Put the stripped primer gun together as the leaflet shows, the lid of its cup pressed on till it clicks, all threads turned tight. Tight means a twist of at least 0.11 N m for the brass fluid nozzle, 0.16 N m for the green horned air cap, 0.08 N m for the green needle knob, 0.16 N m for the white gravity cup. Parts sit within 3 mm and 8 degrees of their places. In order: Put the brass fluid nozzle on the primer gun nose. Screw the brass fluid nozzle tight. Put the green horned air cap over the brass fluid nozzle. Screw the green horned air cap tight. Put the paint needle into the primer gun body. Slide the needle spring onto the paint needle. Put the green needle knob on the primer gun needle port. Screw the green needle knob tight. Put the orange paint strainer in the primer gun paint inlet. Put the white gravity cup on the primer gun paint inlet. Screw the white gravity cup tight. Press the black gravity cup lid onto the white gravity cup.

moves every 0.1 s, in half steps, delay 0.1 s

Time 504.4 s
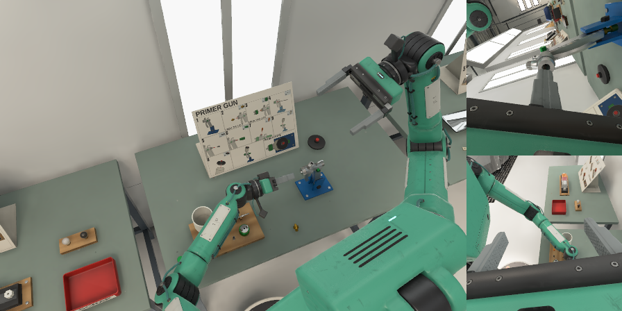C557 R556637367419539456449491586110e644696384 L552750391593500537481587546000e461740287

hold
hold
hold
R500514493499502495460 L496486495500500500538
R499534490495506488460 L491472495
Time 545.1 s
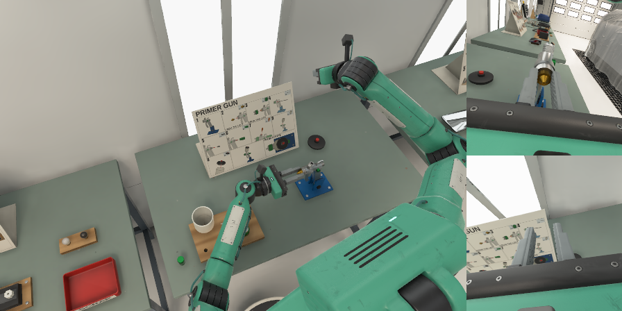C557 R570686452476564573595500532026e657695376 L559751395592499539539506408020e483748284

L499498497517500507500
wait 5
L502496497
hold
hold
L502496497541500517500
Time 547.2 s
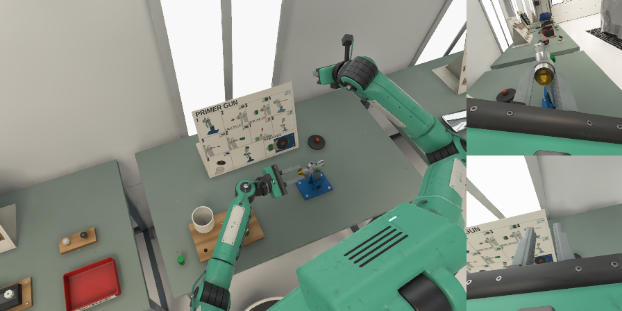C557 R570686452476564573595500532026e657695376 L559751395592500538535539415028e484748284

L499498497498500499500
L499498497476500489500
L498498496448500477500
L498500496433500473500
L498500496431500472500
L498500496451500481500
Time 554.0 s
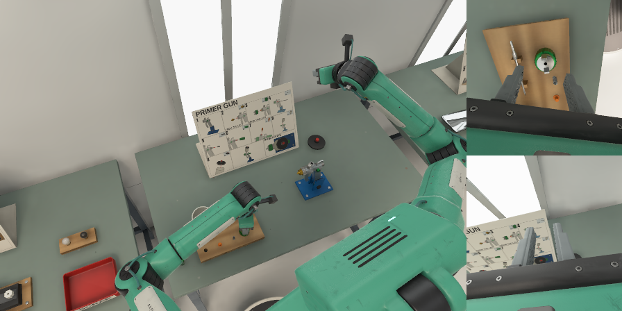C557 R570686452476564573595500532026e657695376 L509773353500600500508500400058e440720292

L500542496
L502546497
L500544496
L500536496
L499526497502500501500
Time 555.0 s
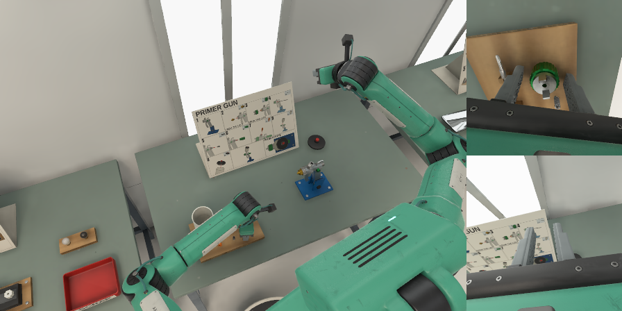C557 R570686452476564573595500532026e657695376 L509787353500600500508500400055e443726289

L499498497500500500460
L499498497500500500490
L499498497501500498490
L499498497501500498490
hold
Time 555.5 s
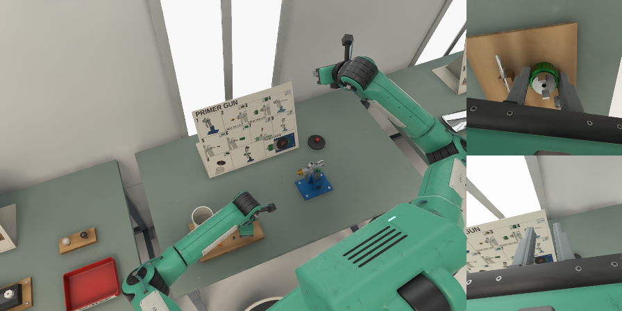C557 R570686452476564573595500532026e657695376 L509787353500600500508500400039e442726289

hold
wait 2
L499492497
L499484497
L501474498501494498500
L504466500503486495500
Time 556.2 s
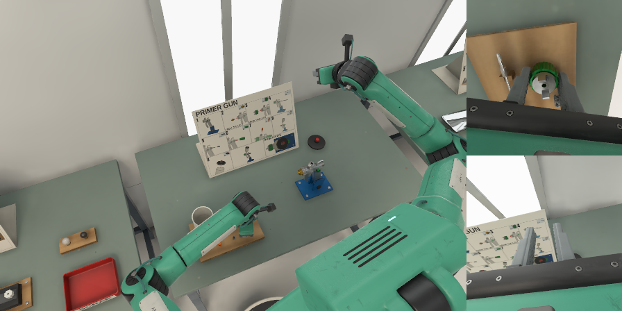C557 R570686452476564573595500532026e657695376 L509785353501600500509500400039e442725289

L510456506504472486500
L516448509504458477500
L521446512504444470500
L523446516502432464500e507536465
L527448518498428460500
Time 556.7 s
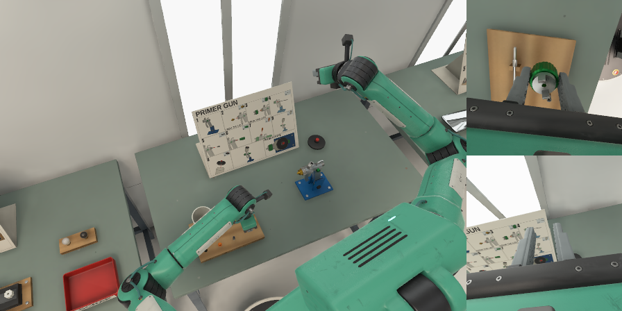C557 R570686452476564573595500532026e657695376 L513773356518598507544498410039e441729283

L530448520494428455500
L532454525489430452500
L536460530484432452500
L543466534479434449500
L545472538474438448500
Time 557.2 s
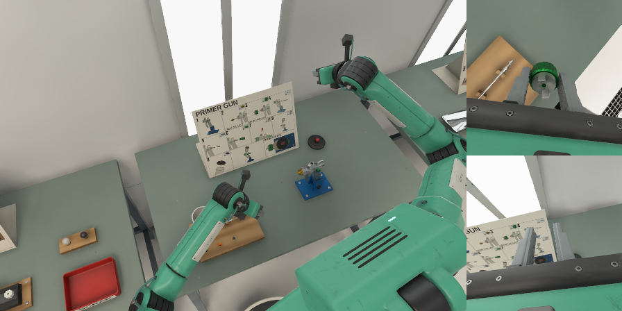C557 R570686452476564573595500532026e657695376 L522761364552583521582457463039e449740276

L547476539469440445500
L545476538466444446500
L545476538463448444500e576536493
L543474538461454443500e580532498
L543476538458458441500
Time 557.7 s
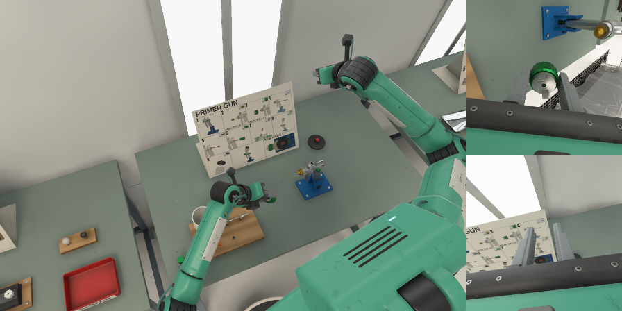C557 R570686452476564573595500532026e657695376 L533755374574560529558420516039e468750274

L543476538453462441500
L544476539450466439500
L543478538450470439500
L541482533448476438500
L540486527447482440500e530496515
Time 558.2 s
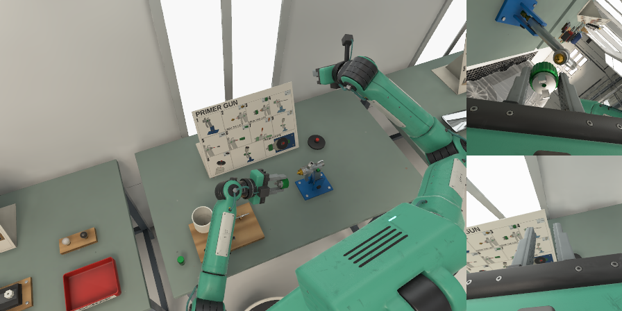C557 R570686452476564573595500532026e657695376 L545750385589528535499423564039e487754276

L535488520451488444500e503492515
L523490516458492453500e494492515
L515492506472498465500e500494512
L511494502481500477500e499494509
L505494499490500490500e499496506
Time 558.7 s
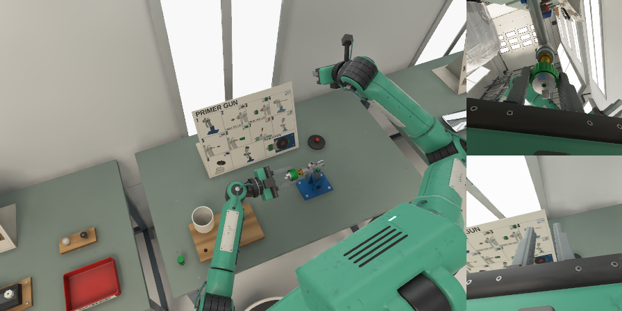C557 R570686452476564573595500532026e657695376 L552748390593501537467460585039e487752278

hold
hold
hold
hold
L501502498
L503506502501500498500
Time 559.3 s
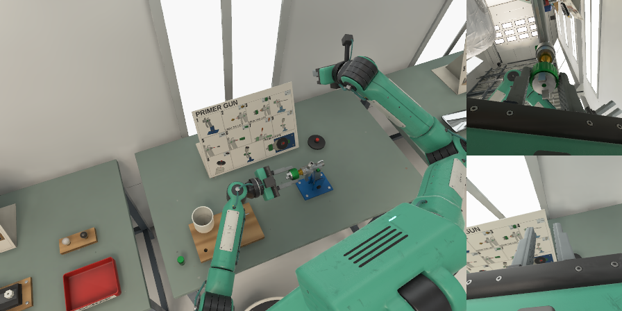C557 R570686452476564573595500532026e657695376 L552748391593500537466463586039e487752278

L509510505e503494511
L510512506e496492514
L512510507e496490514
L510508506500498500500e499490513
L510504503
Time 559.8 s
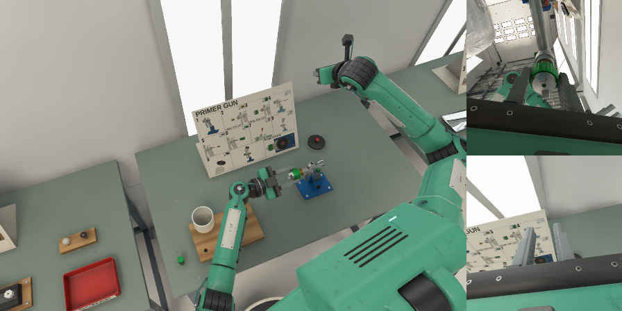C557 R570686452476564573595500532026e657695376 L555751393593499537465463586039e487751281

L506502501
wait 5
L499496497
hold
hold
hold
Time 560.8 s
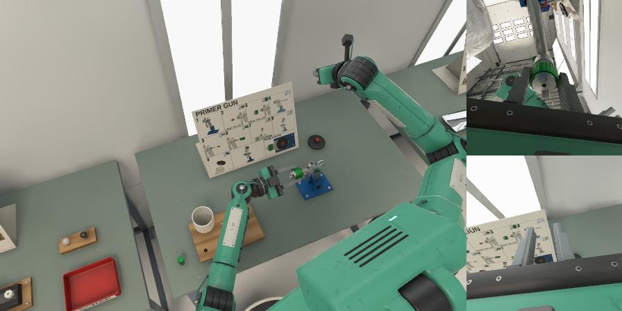C557 R570686452476564573595500532026e657695376 L556752394592500538465463586039e488750282

hold
L504496498
L507496500
L509498501
L509498501e496494511
L511498502e492492514
L511498502e495492513
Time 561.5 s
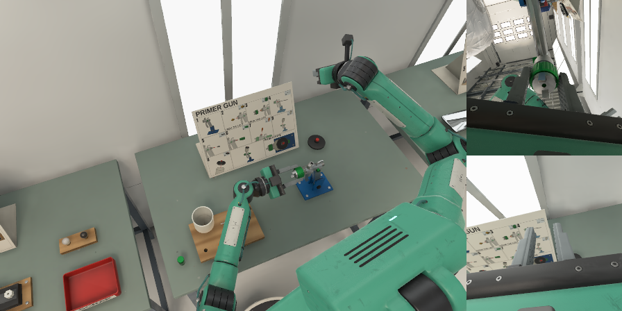C557 R571686452476564573595500532026e657695376 L558752395592500538465463586039e487749283

L511498502e500492512
L499498497e502498504
hold
hold
hold
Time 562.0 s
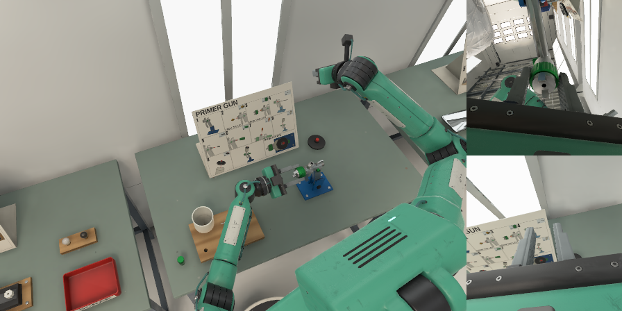C557 R571686452476564573595500532026e657695376 L559752395592499538464463586039e487749283

hold
hold
L499496497502500501500
L501496498530500513500
L503496499563500527500
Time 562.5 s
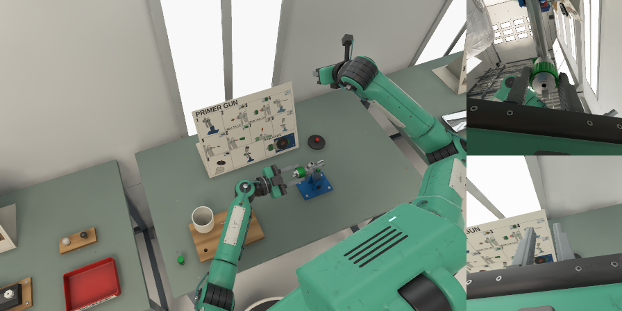C557 R570686452476564573595500532026e657695376 L559752395593500538466455582039e487749283

L504496500582500534500
L504496500588500535500
L505498499588500535500e504496505
L505498499588500535500
L505498499588500535500
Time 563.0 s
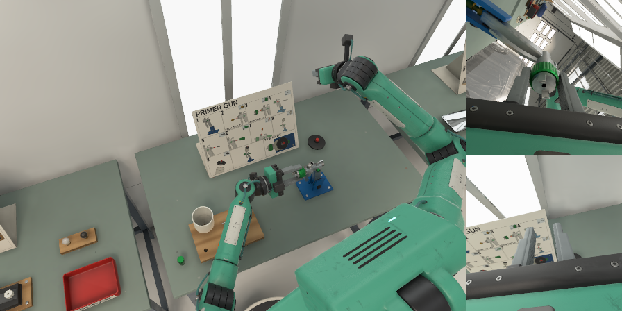C557 R570686452476564573595500532026e657695376 L559751395593500538490404524039e488749284

L505498499590500536500e504498505
L505498499590500536500
L505500499588500535500e502498504
L505500499588500535500
L505500499588500535500
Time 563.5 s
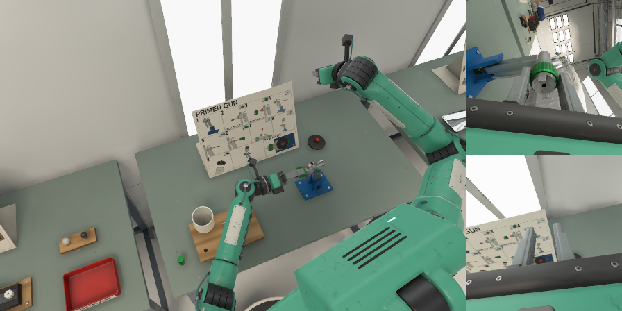C557 R570686452476564573595500532026e657695376 L559751395593500538522418447039e488749284

L501498498500500500500
hold
hold
hold
L501498498
hold
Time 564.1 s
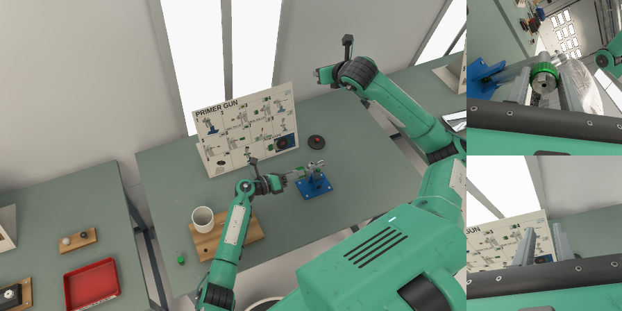C557 R570686452476564573595500532026e657695376 L559751395593500538522418448039e487749284

L498498496
L494498494
L492498493
hold
hold
L498496496
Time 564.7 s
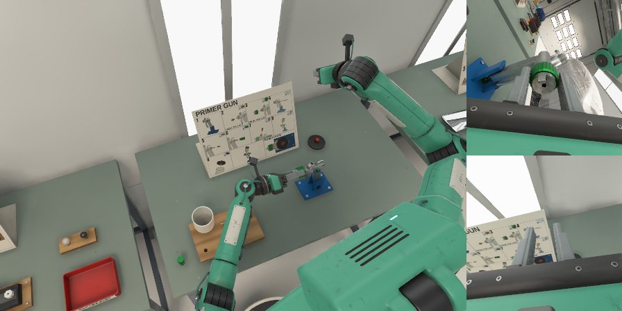C557 R571686452476564573595500532026e657695376 L559751395592500538522418448039e487750283

hold
hold
hold
L499498497
hold
hold
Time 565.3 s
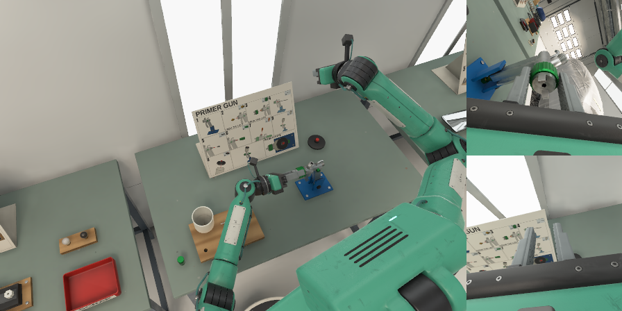C557 R570686452476564573595500532026e657695376 L559751395592500538522418448039e487749284

hold
L499498497500500500510
hold
hold
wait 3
L500496496e493496505
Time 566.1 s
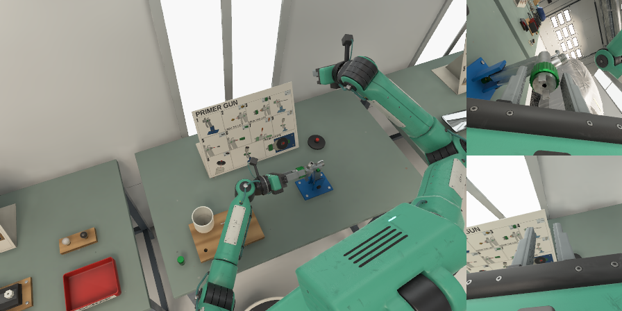C557 R570686452476564573595500532026e657695376 L559751395593500538522418448049e487749284

Le467486513
Le443476523
L498500496e437470526
L498502496e440466528
L499500495e448462530
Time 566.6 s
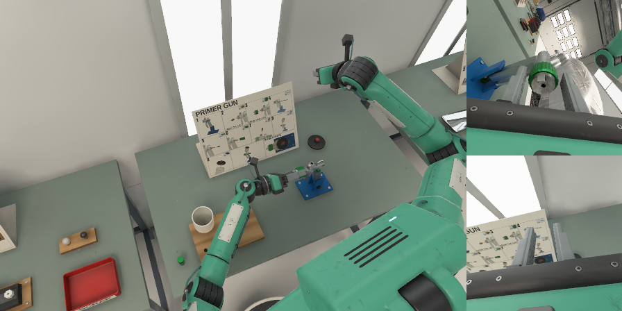C557 R570686452476564573595500532026e657695376 L559751395592500538522418448049e474744288

Le454462529
Le460460530
L500498496e464458530
Le469458530
L498500496e473458531
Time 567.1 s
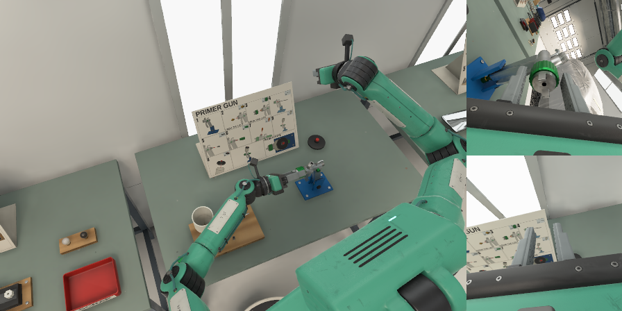C557 R570686452476564573595500532026e657695376 L559751395592500538522418448049e462733295

Le478458531
Le483458529
Le486458529
L499498497
hold
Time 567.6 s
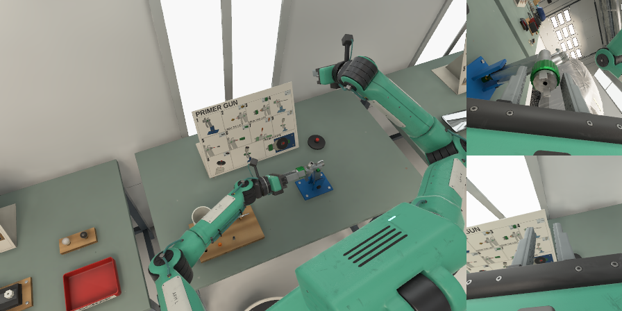C557 R570686452476564573595500532026e657695376 L559751395592500538522418447049e457724301

L500498496
hold
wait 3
L498498496490500497500
L494498494454500483500
L491498495420500467500e489468519
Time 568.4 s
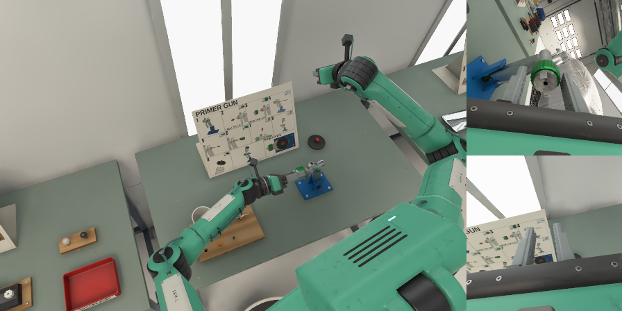C557 R570686452476564573595500532026e657695376 L559751395592500538520414453049e456722302

L493498496403500460500
L498498496400500461500
L499498497398500460500
L499498497398500460500
L499498497398500460500
